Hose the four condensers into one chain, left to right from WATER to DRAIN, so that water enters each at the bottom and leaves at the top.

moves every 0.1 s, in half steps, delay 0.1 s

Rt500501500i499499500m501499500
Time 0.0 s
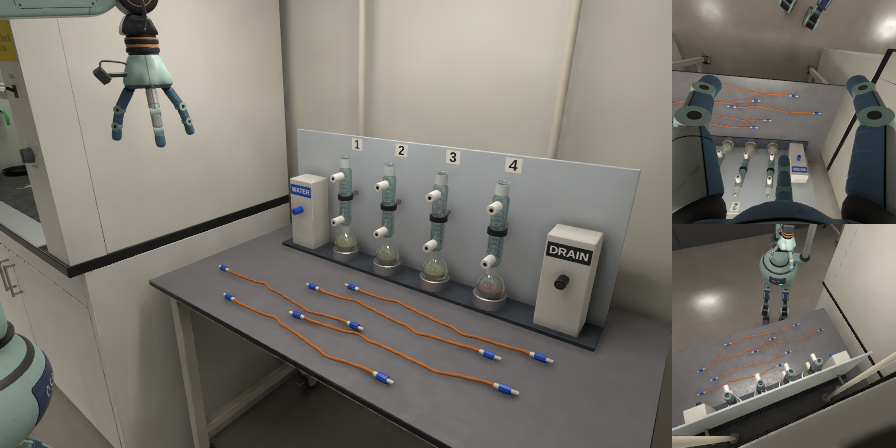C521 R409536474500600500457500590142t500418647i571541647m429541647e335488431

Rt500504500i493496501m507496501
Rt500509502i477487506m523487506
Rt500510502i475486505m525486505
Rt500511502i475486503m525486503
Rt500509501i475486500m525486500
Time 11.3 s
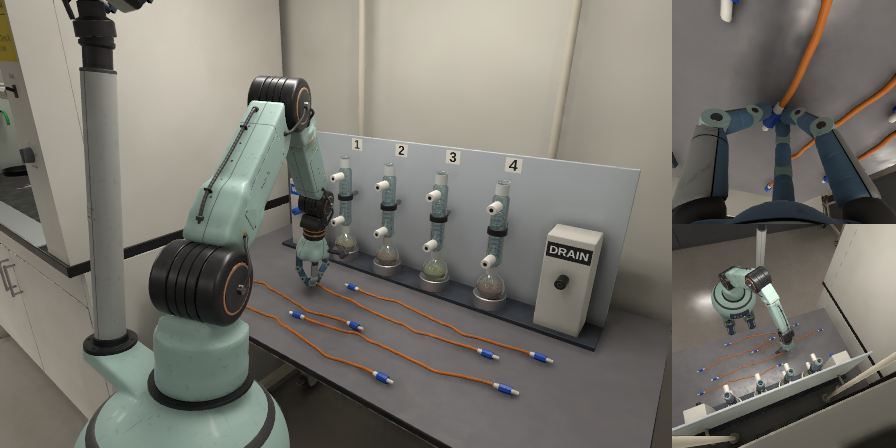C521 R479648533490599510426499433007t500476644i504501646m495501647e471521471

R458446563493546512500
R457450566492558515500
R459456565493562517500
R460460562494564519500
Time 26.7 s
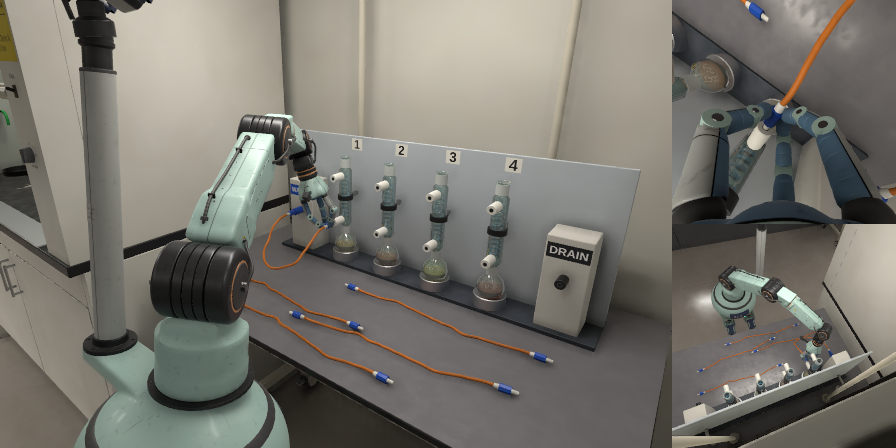C521 R490620567529595493425527560007t500476645i505502646m496502647e462542487

hold
R506500508
R509502513
R513502518
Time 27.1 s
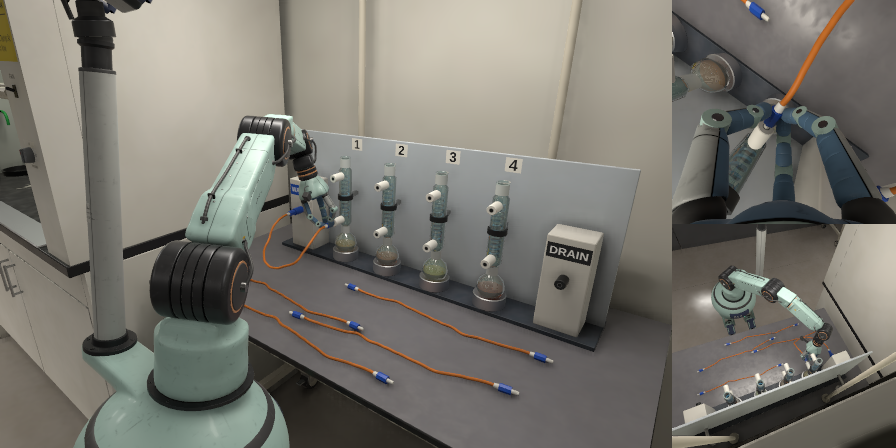C521 R491620567529595493425527561007t500476645i505502646m496502647e462544488

R513504518
R514502520m540477452
R515504522
R515504522
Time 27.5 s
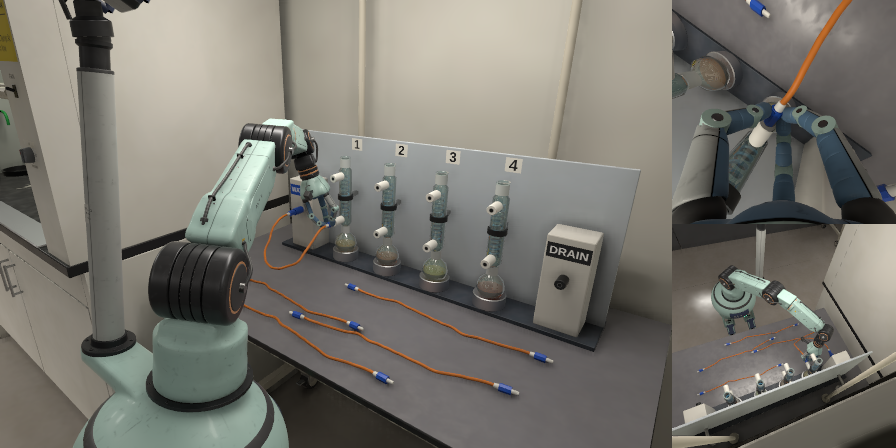C521 R491620569529595492426528561007t500476645i506501646m497501646e462548489

hold
hold
hold
R507502510
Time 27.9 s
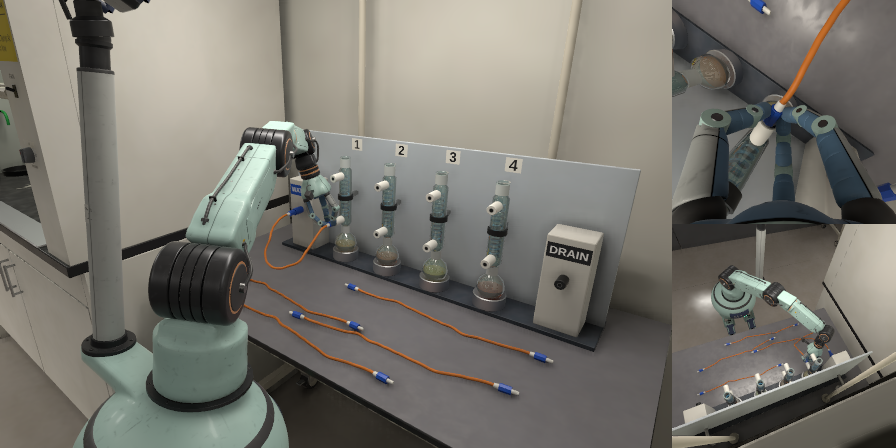C521 R492620569529595492426528561007t500476645i506501646m497501646e462549490

R504502504
R502502499
R500500496
hold
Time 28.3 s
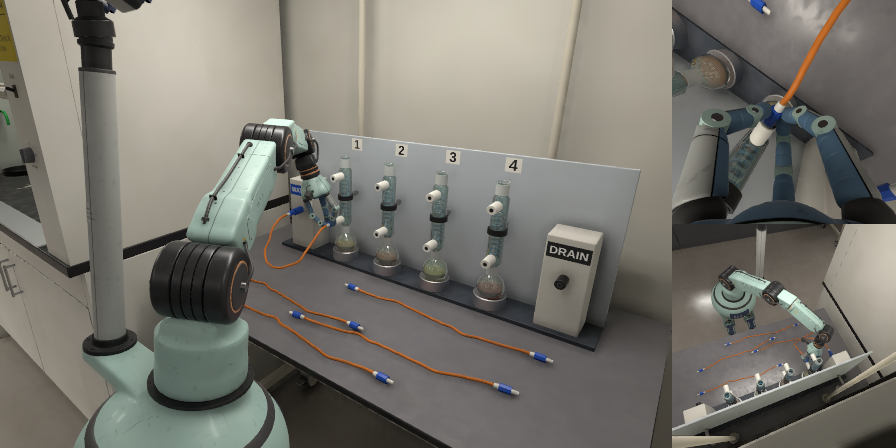C521 R492620569530595493426527561007t500476645i505502646m496501647e462545488

hold
hold
Rt500520490i468483470m532482468
Rt500483500i502503500m499501498
Rt500474501i503503501m495504500
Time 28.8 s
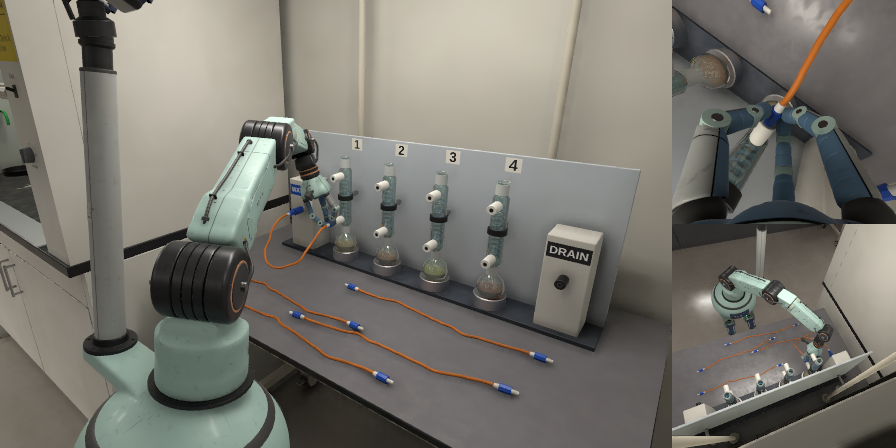C521 R492620569530595494425527560007t500475645i505502646m496501647e462545488

Rt500473500i503503500
Rt500477499
Rt500493500
Rt500502501i501501500
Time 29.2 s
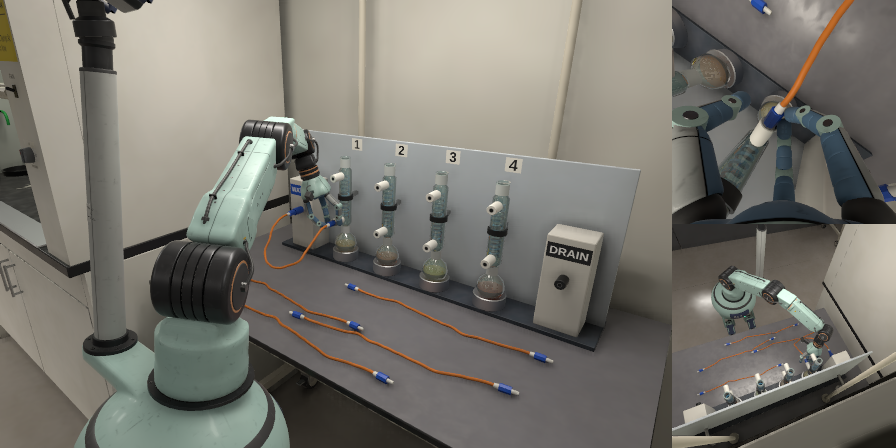C521 R492620569530595494425527560034t500445645i508505647m492505647e462545488

Rt500506501i501500500
hold
Rt500502501i500499500
Ri499500500
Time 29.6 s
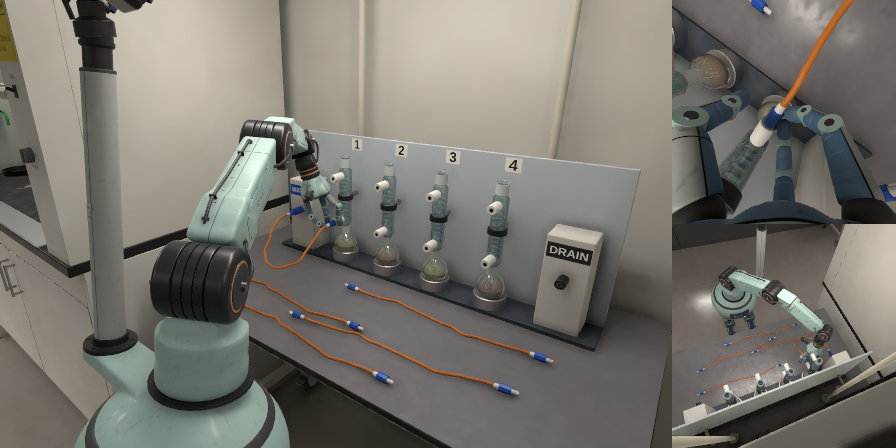C521 R492620569530595494425527560031t500450646i509505647m491505647e462545488

Rt500500501
R499498498
R494494496t500499500
R485486492
R471474481
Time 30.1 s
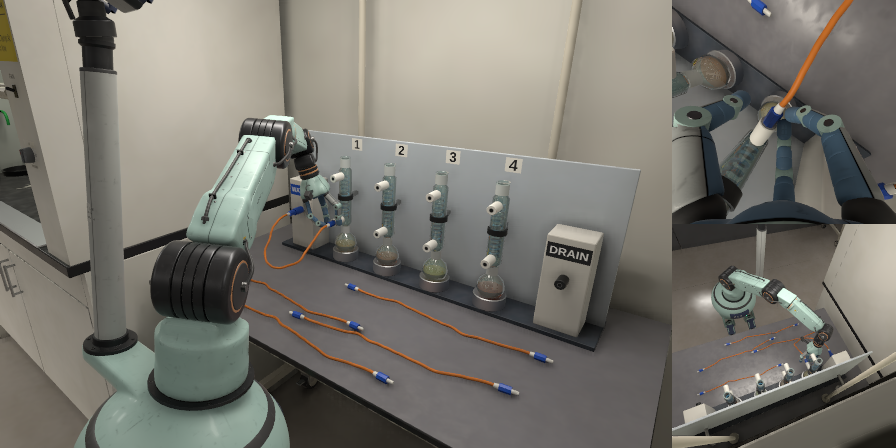C521 R490619568530595494425527560031t500450647i508505647m491505647e462542487

R459464467500498500500
R453464445501488502500
R452468426501472506500
R467486416502456508500
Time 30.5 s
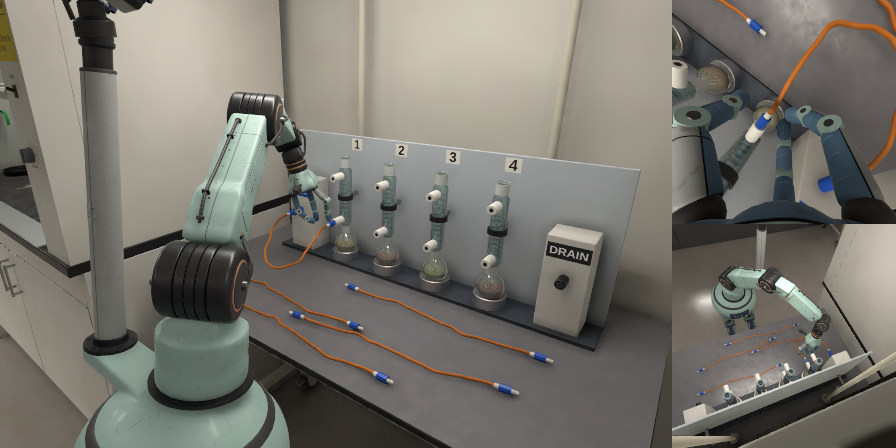C521 R481612557529596498419526552031t500449647i508505647m491505647e458524476

R488506412501442511500
R513526418500436513500
R533538428500436513500
R549546440497436513500
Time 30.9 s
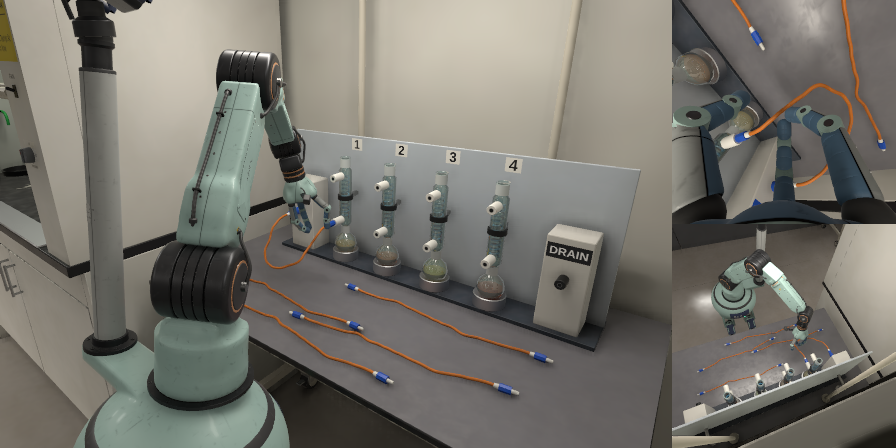C521 R482616540518598510402517511031t500449647i508505647m491505647e462508460

R558552451495434513500
R565554464495436512500
R568556471495434512500
R568558480492434511500
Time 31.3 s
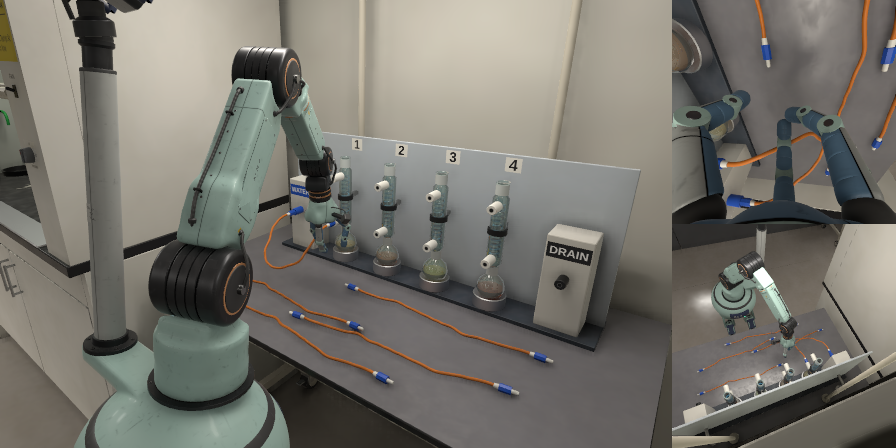C521 R495628531503599512407507463031t500449647i508505647m491505647e472510459

R566558485493438508500
R555556490494454505500
R547552495495470503500
R530540498498484501500
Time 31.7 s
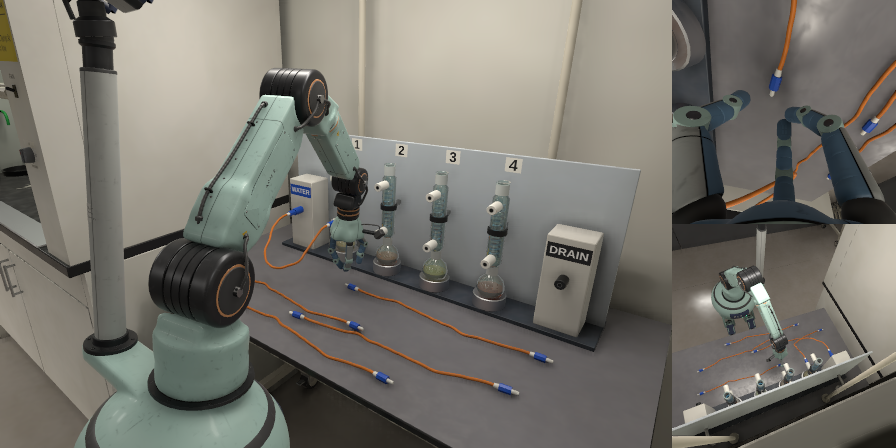C521 R507640529494600507426500433031t500449647i508505647m491505647e482520465

R513526498
R504512498
hold
hold
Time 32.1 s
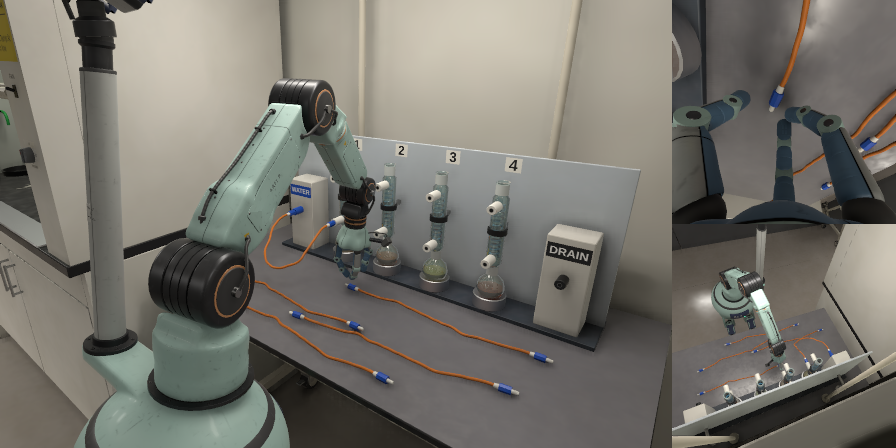C521 R509643528494600507427500431031t500449647i508505647m491505647e484523467

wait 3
R500508500t500505500i496497500m505497500
R500516500
R501528502500502500500t500505500i496497500
R499534503t500505500
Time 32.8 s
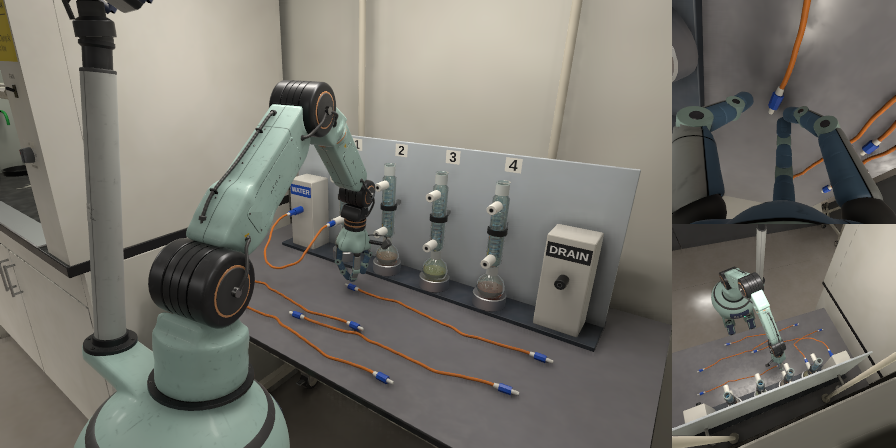C521 R509646529494600507427500432025t500454647i507503648m493503648e484524468

R498536501t500505500
R500532500t500505500
R500526500t500505500
R500516500t500505500
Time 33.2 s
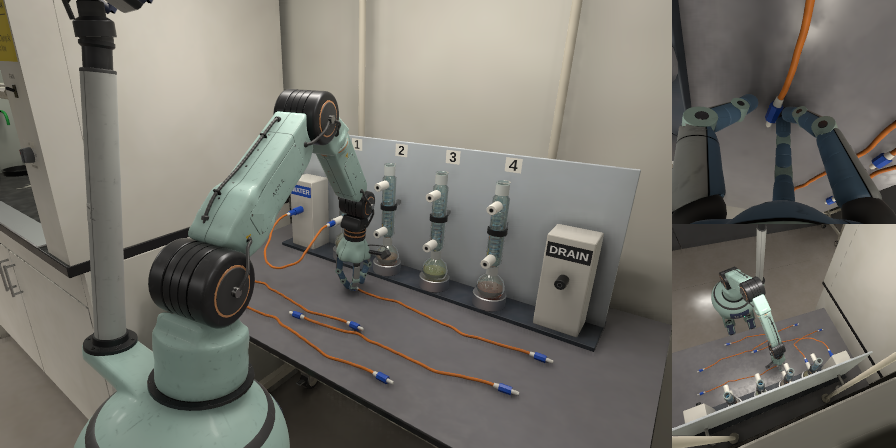C521 R509653529494600507427500432021t500460647i506502648m493503648e485529470

R500508500t500505500
Rt500505500
Rt500505500
Rt500505500
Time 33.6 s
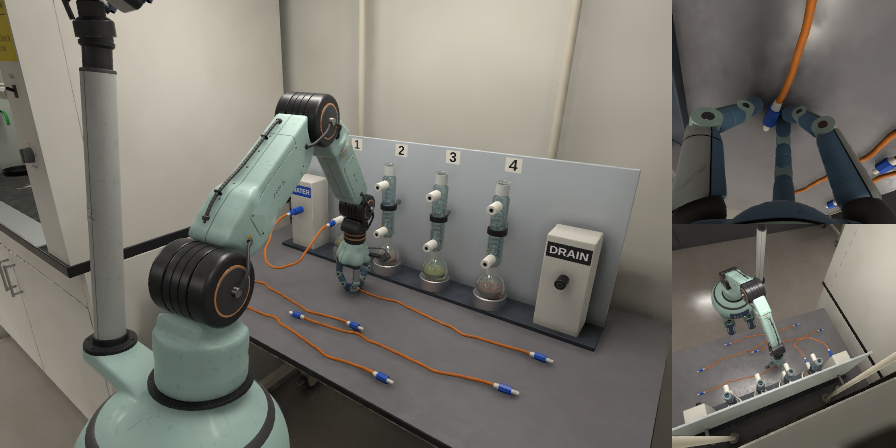C521 R509654529494600507427500432016t500466647i506502648m493503648e486529471

Rt500506500
Rt500506500
Rt500506500
Rt500501499i496499498m504498498
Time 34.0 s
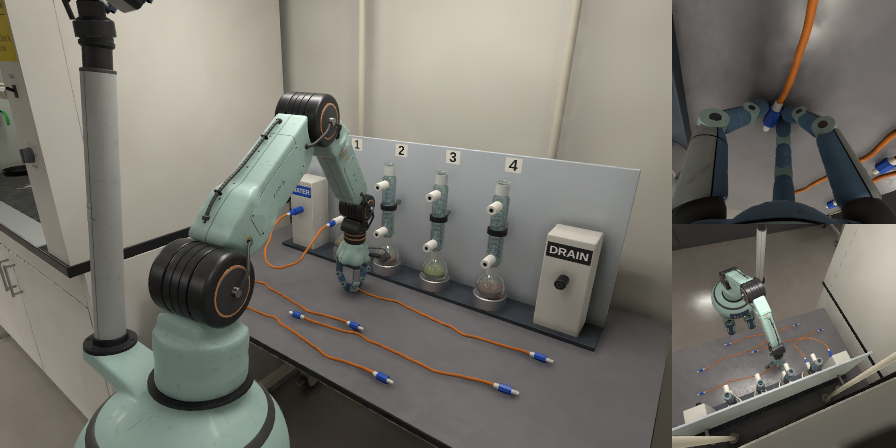C521 R509654529494600507427500432012t500472647i506502648m493503648e486529471

Rt500515494i479489485m521489485
Rt500528485i465481467m535480467
Rt500537477i459478451m542477450
Rt500535478m542478451
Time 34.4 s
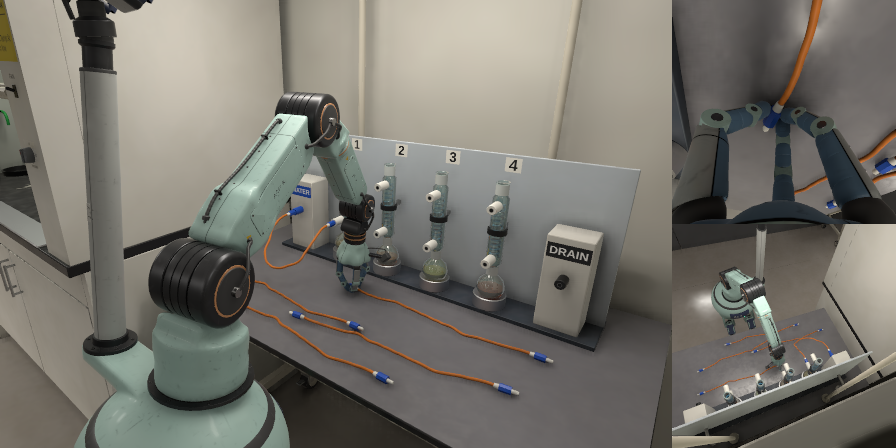C521 R509654529494600507427500432007t500475645i504501646m495501647e486529471

R500498500
R498488501t500534480i460478453
R496476502500502500500t500533480
R491456509500504500500
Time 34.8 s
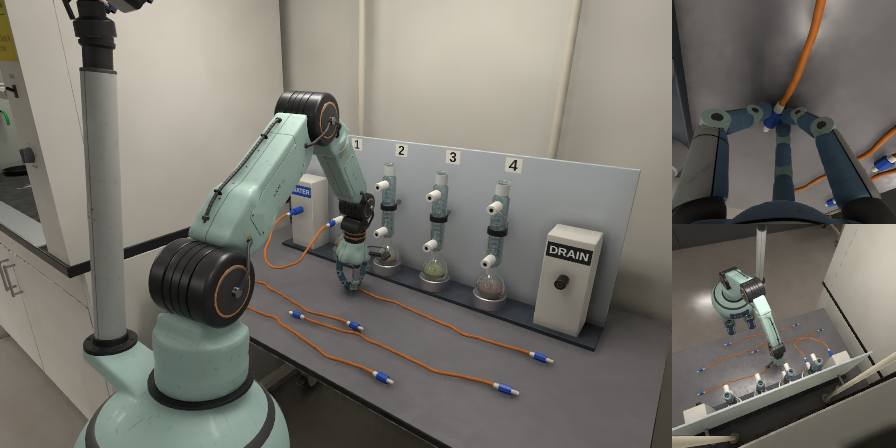C521 R509652529494600507426500433007t500476645i504501646m495502647e485528470

R484436517498510501500
R474420524497526504500
R468410529496544504500
R467408532495556507500
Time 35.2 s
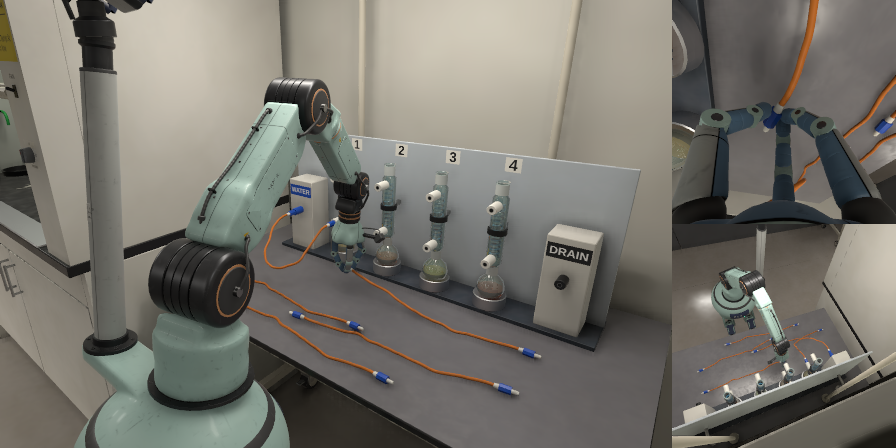C521 R504636534494600506415498448007t500476645i504501646m495502647e480520467

R466412535495564509500
R468416534496566511500
R466414535497568513500
R467416537499568512500
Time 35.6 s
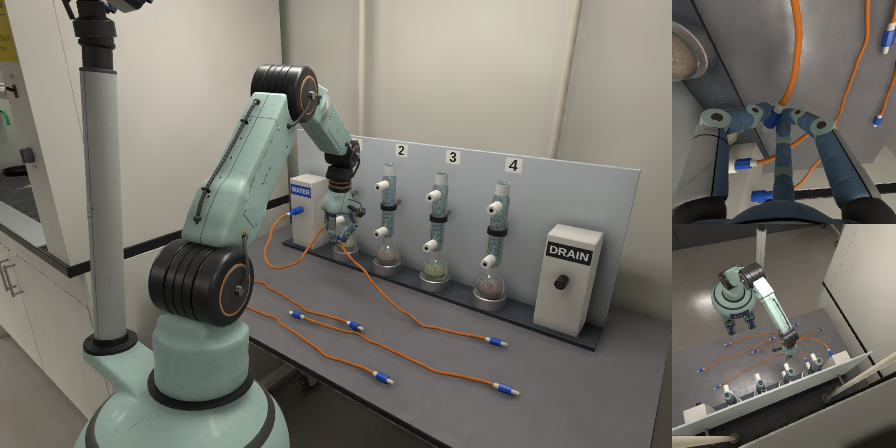C521 R496617541490599507401490494007t500476645i504501646m495502647e475515464

R466416539501566511500
R467416541501568511500
R469416542501568511500
R472420543503564510500
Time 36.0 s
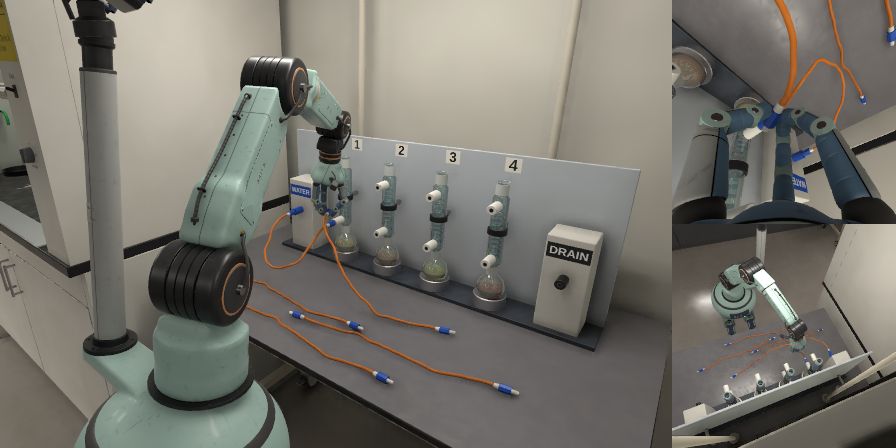C521 R489598550488598514411483543007t500476645i504501646m495502647e471512462

R477428543504556509500
R487440542505540506500
R497454539502522504500
R504474531501510502500
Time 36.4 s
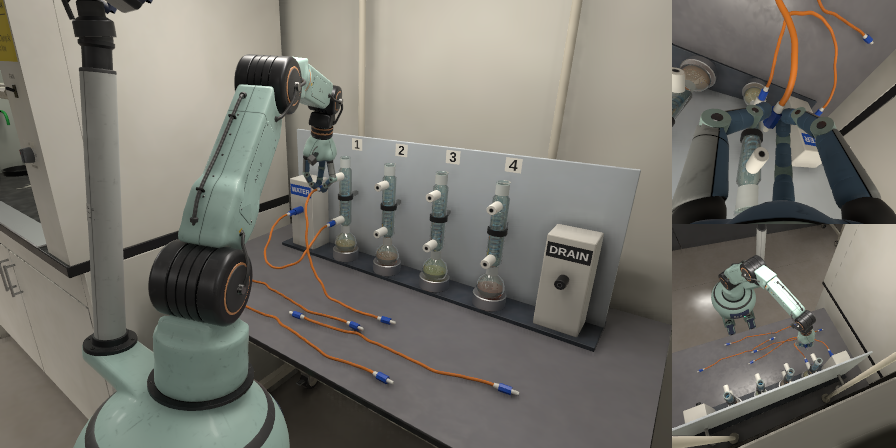C521 R486585559489598519429479567007t500476645i504501646m495502647e469513464

R507488523
R506496513
hold
hold
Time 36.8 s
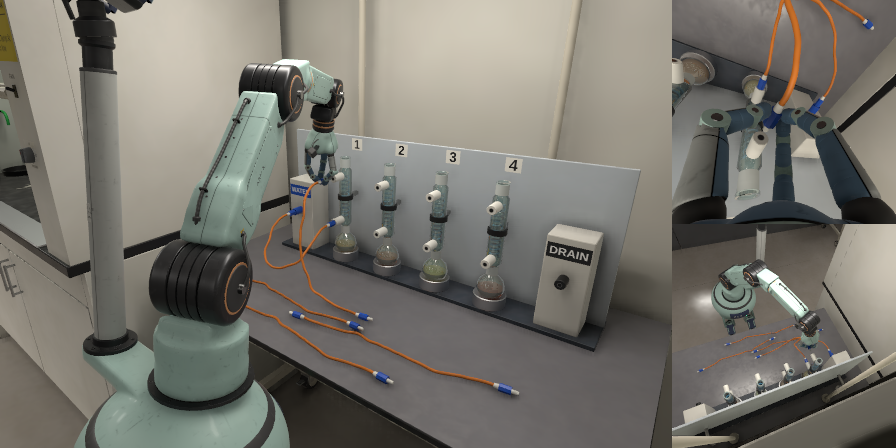C521 R487583562489597520430478568007t500476645i504501646m495502647e470516467

hold
hold
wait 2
R504500504500496500500
R512502510499494498500
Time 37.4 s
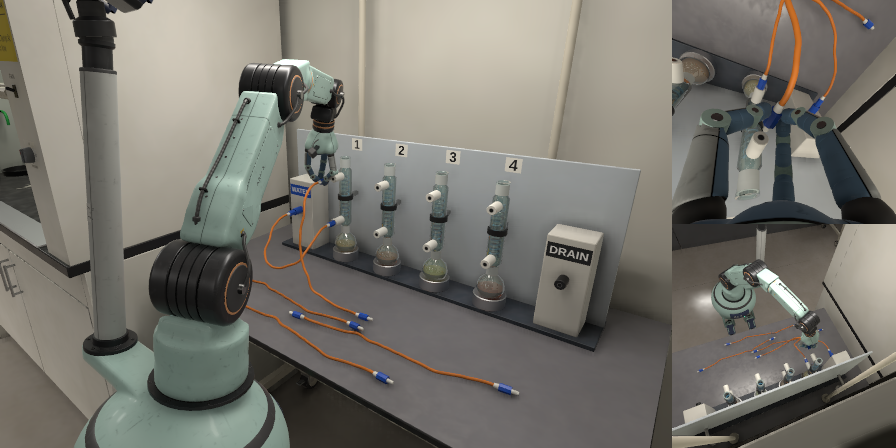C521 R487583562489597520430478568007t500476645i504501646m495502647e470517467

R515504517499494498500
R515502517500494500500
R513500513
R510500511
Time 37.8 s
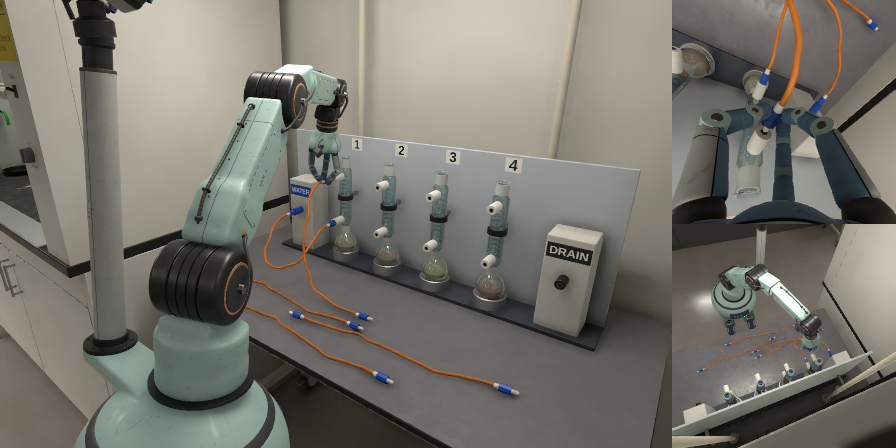C521 R490584566489598519427479565007t500476645i504501646m495502647e472521471

hold
hold
R504500503
hold
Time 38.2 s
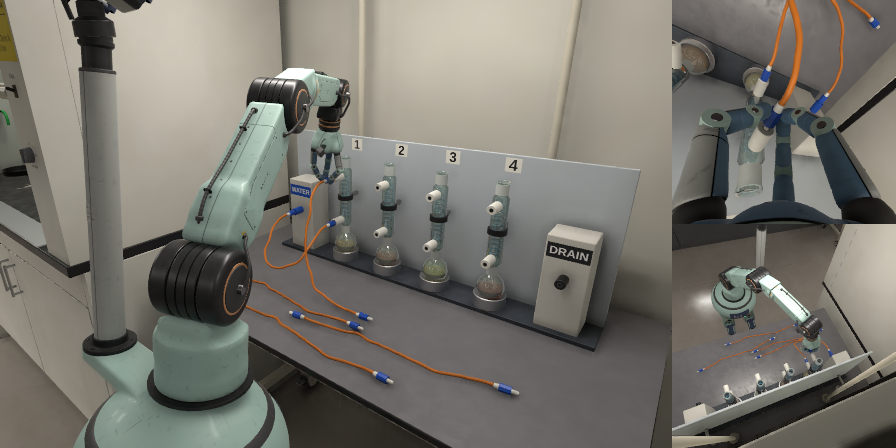C521 R491584566489598519427479565007t500476645i504501646m495502647e472523472

hold
R505500506
R508500512
R511500517
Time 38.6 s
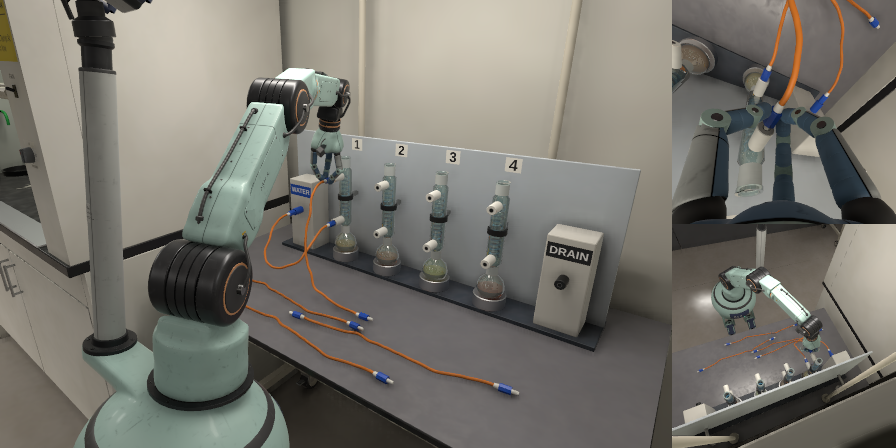C521 R491584567489598519427479565007t500476645i504501646m495502647e472524473

R512502519
R514500520m541478452
R515502522
Rt500534479
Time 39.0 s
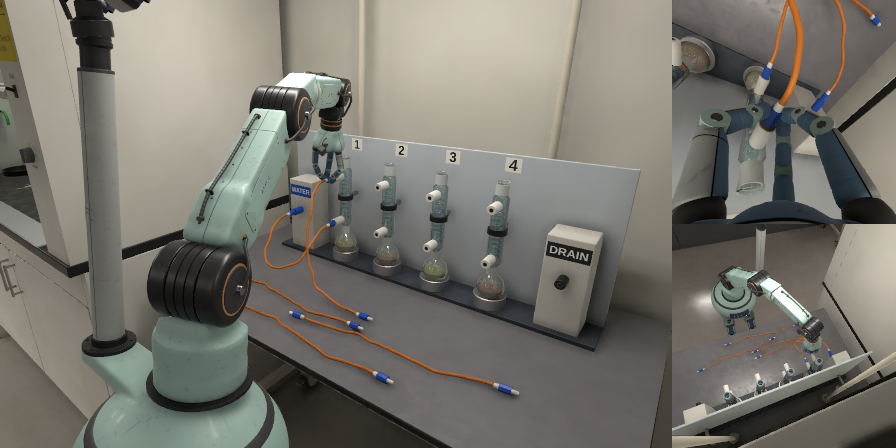C521 R492584568488598518427479565007t500475645i505501646m496501646e473528476

hold
R509500513
hold
hold
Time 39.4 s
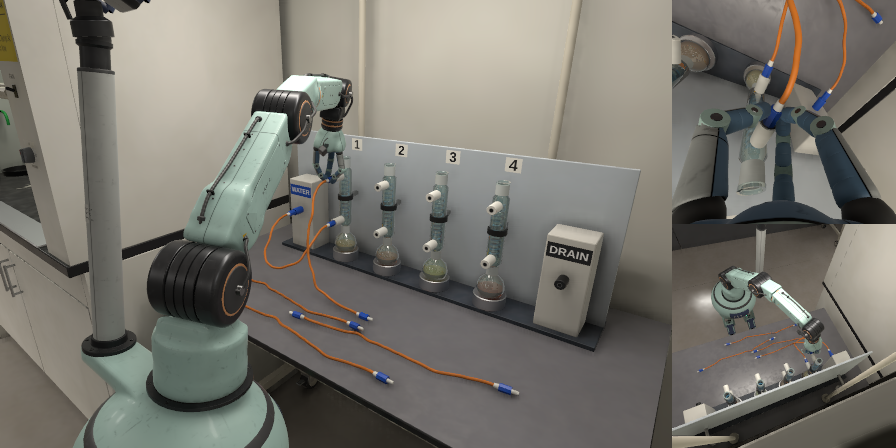C521 R493584569488598518428479566007t500475645i505500646m496501646e474528476

R507500510
R504500504
R502500499
R500500496
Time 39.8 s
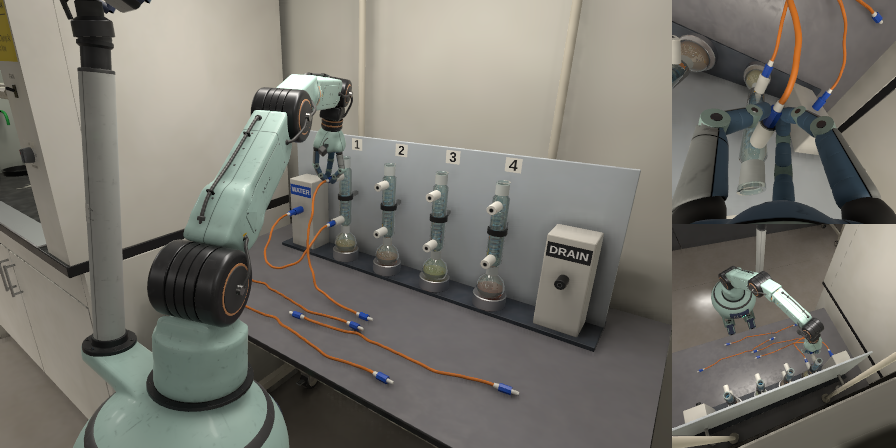C521 R492584569489598519427479566007t500475645i505501646m496501646e473526474

R499500494
hold
hold
Rt500520490i468483469m532482468
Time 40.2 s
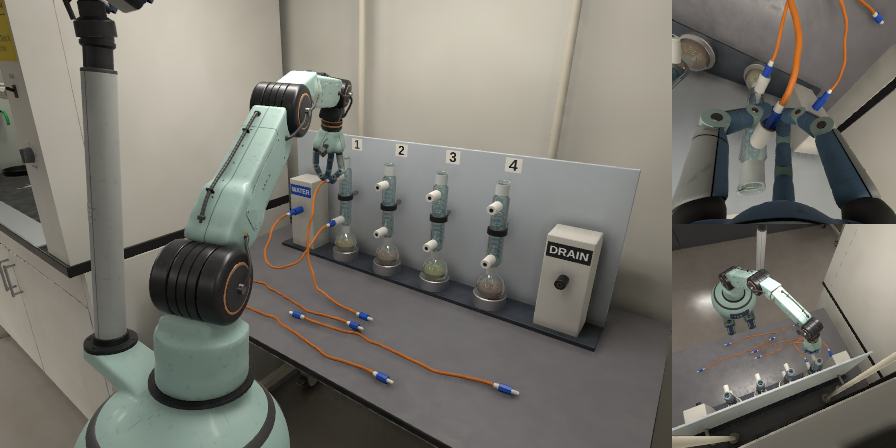C521 R492584568489597520427479565007t500476645i504501646m495502647e473525473

Rt500488500i501502499m499502499
Rt500484500i504504501m496503500
Rt500481499i504504500
Rt500493501
Rt500504501i501501500m499501499
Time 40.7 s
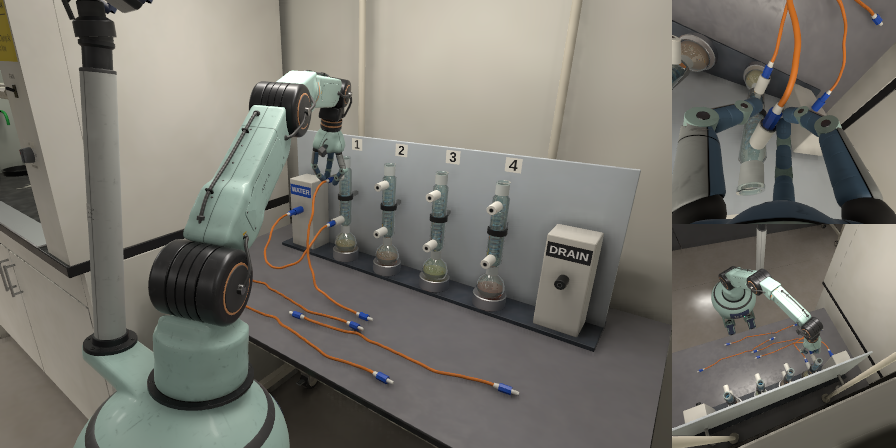C521 R492584568489597519427479565024t500459644i508504647m492505647e473524473

Rt500509501
Rt500508500
hold
Rt500502500
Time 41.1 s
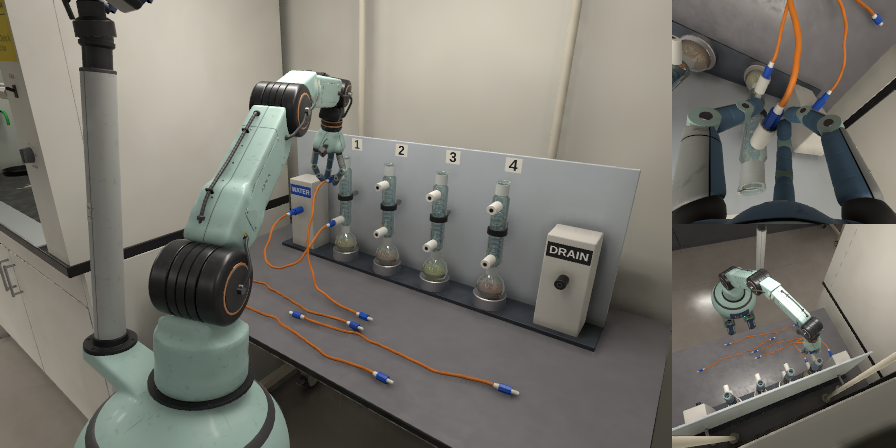C521 R492584568489597519427479565020t500467645i508505647m491505646e473524473

Rm500499501
hold
R500498500
R495492494
R492482484
R488474461t500500501
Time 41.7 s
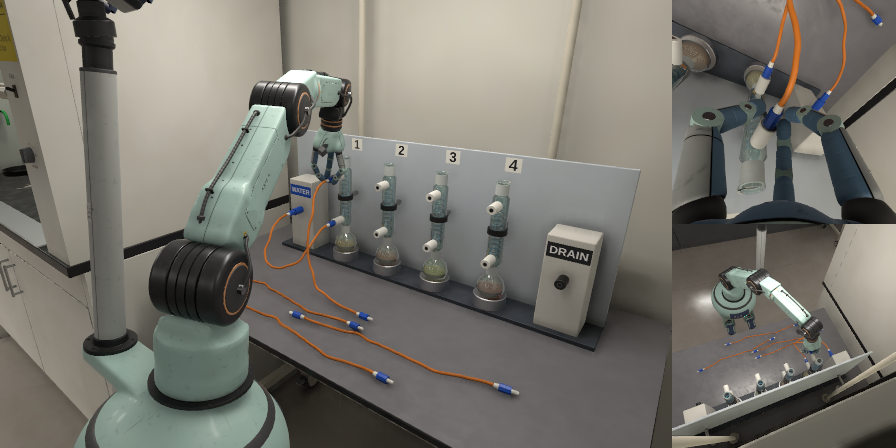C521 R492583567489597519427479565019t500468645i508505647m491505647e472522471

R488472439499502498500t500499501
R499492416499510498500t500498501
R510520403499522498500
R520542405496538496500
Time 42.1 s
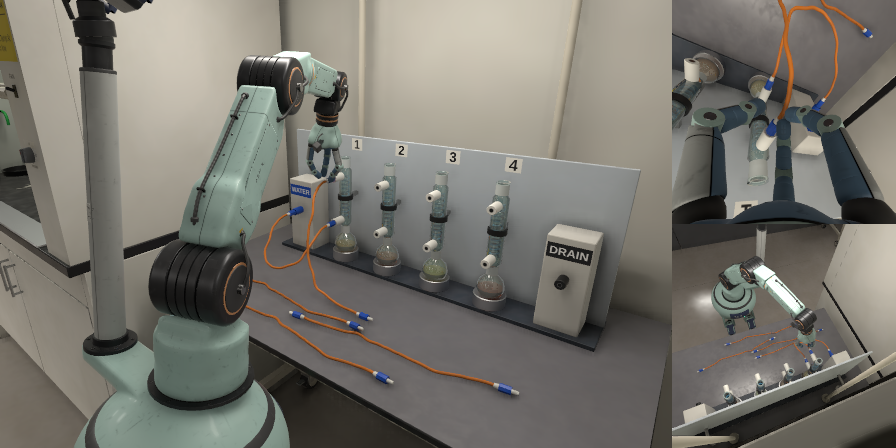C521 R491580552491598520430479569020t500467646i508505647m491505647e469507455

R526558409493550495500
R530568416493556495500
R531572422493560495500
R533574428491562495500
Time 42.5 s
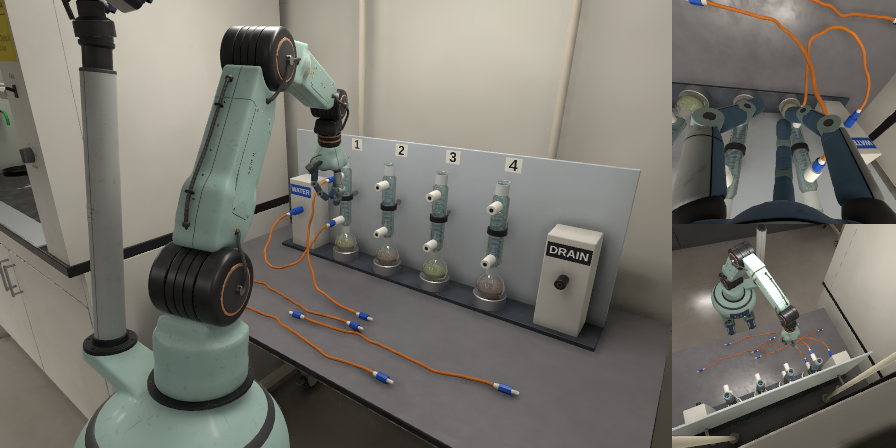C521 R497593533502598518461484591020t500467646i508505647m491505647e468500445

R534576429491560495500
R534578434491560495500
R534580434490560498500
R535584436490560498500
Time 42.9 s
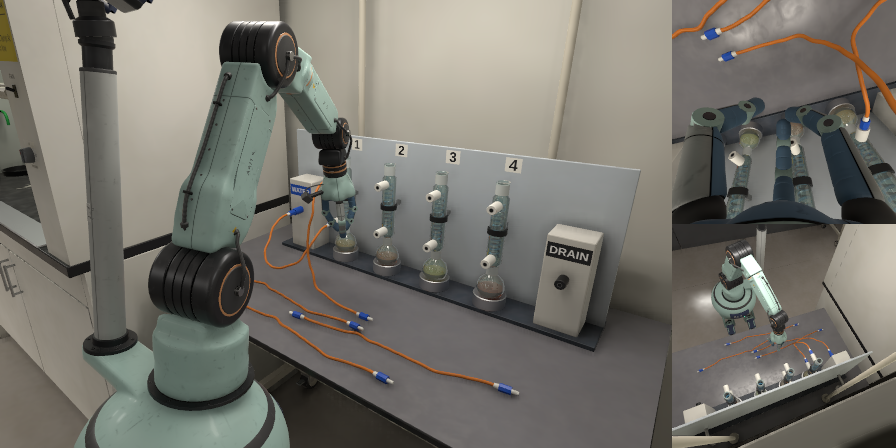C521 R504610517511599509505491599020t500467646i508505647m491505647e470501445

R536584438490560498500
R535586440491560500500
R533586446492558502500
R529582454494542501500
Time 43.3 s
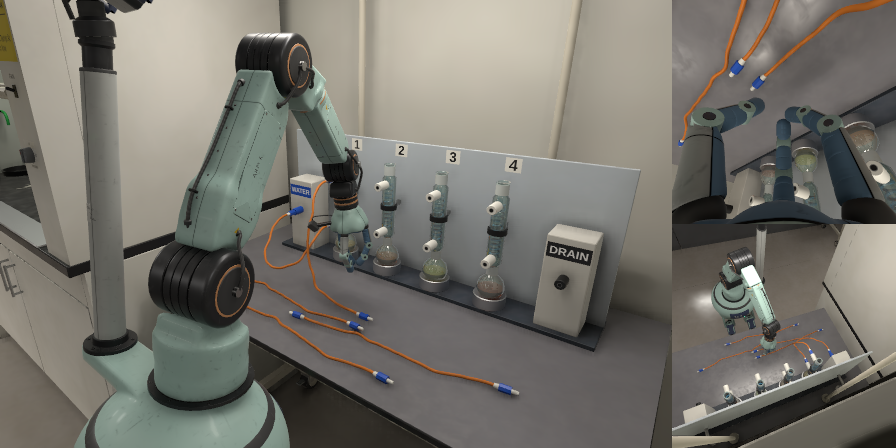C521 R512629503512599496548497588020t500467646i508505647m491505647e477507452

R521570465496524500500
R513552476498512501500
R506532490
R503516496
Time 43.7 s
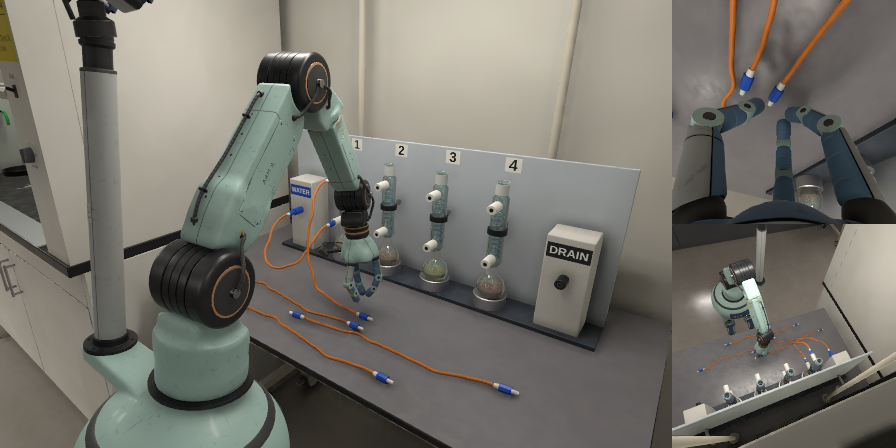C521 R516642497511599492562500578020t500467646i508505647m491505647e482512456

hold
hold
hold
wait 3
R500506500
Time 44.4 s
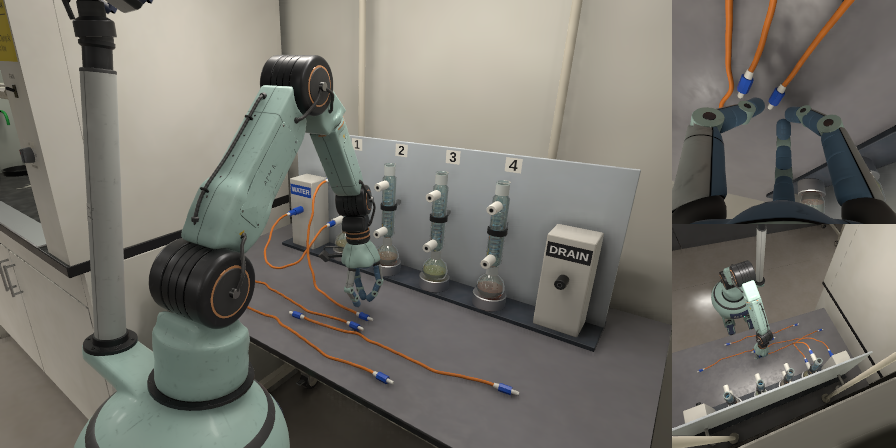C521 R516643497511599492562500579020t500467646i508505647m491505647e482512456

R500516500
R498530501499500498500
R498538501
R500534500
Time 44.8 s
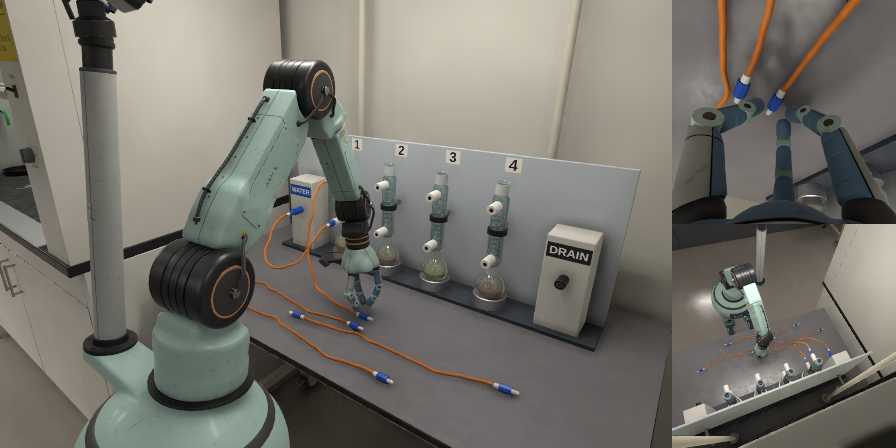C521 R516649497511599491562500579020t500467646i508505647m491505647e484516459

R499528498
R499520498
R500516500
R500508500
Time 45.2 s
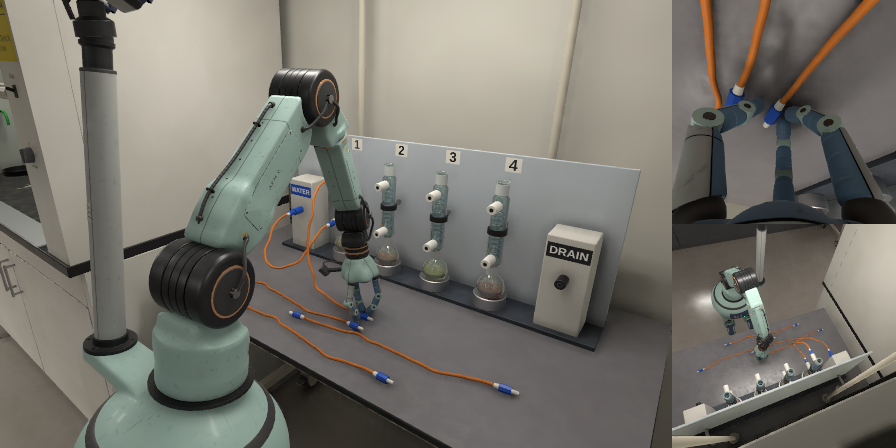C521 R516654496511599491562500579020t500467646i508505647m491505647e485518461

hold
hold
Rt500505500i496497500m505498500
hold
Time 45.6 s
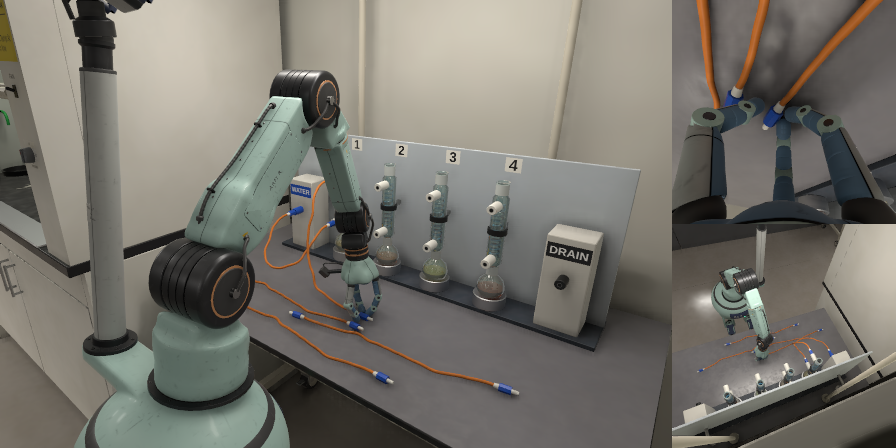C521 R516654496512599491562500579018t500467646i508505647m492504647e485519462

Rt500505500i496497499
Rt500505500i496498499
Rt500505500m503499499
Rt500501500m504498498
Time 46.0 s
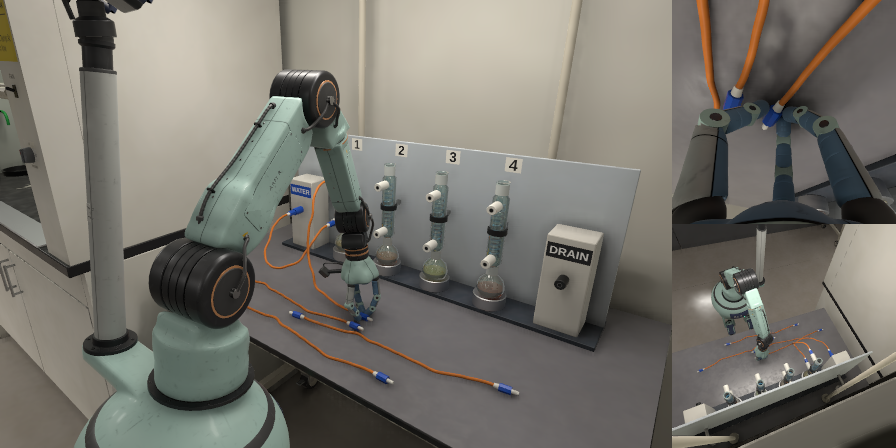C521 R516654496511599491562500579012t500473647i507503648m493503648e485519461

Rt500514494i480489486m521488485
Rt500527485i466481467m535480466
Rt500536477i459477451m542477450
Ri460478452m541478451
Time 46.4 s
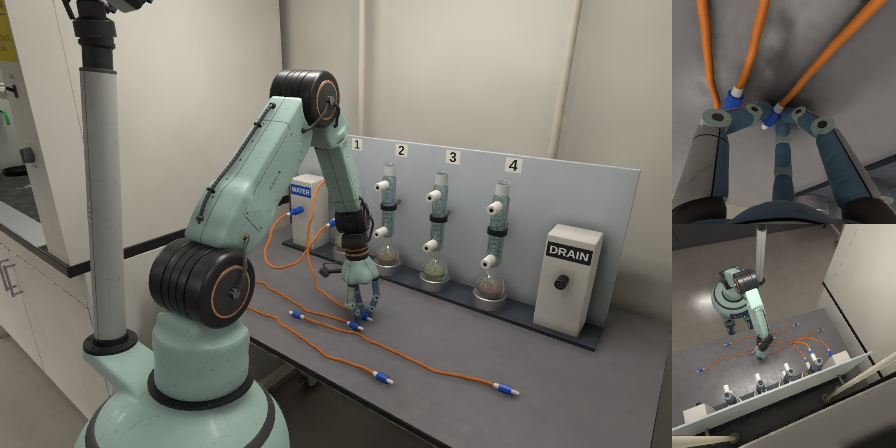C521 R516654496511599491562500579007t500476645i505501646m495501646e485519462

Rt500534479i460478453m541478452
hold
hold
R499490503
R498476505498500501500
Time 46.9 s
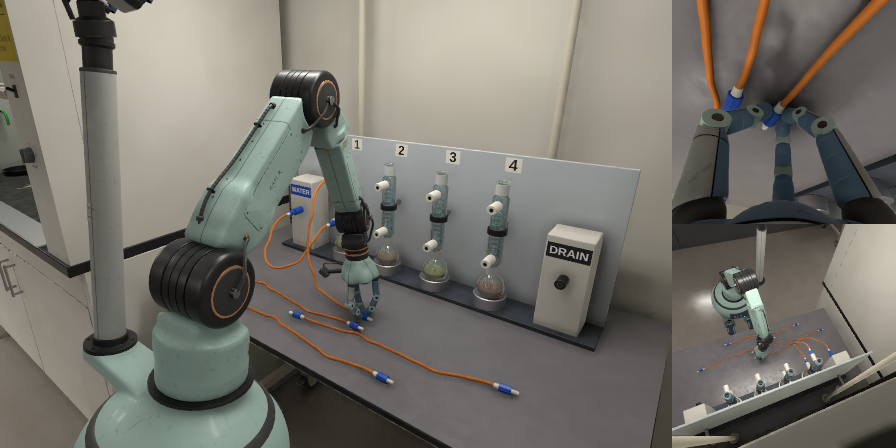C521 R516654496511599491562500579006t500476645i505502646m495501646e485518461

R497458517498494501500
R496448529496484502500
R495446536495466503500
R493454539493448504500
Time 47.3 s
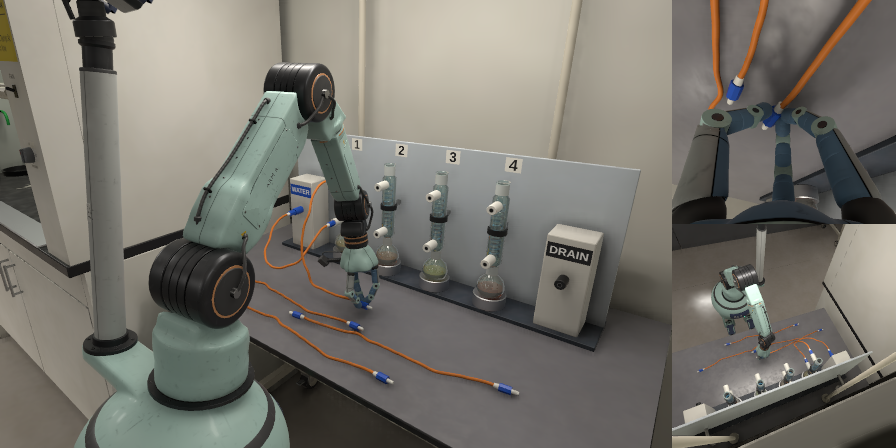C521 R515644501511599490555502584006t500476645i505502646m495501646e482514459

R494458541488438504500
R494460543488434504500
R495462545487434502500
R494464546488434499500
